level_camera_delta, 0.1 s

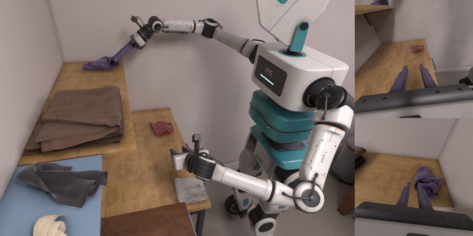R -298 391 1124, -77 61 -20, -22 3 97, 24. L 21 639 717, -29 47 83, 94 0 33, 41. Base. Camera 1575, 1 55 83, 100 -3 0

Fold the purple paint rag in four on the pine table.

R496503500492505501500 L500500500 B500500500
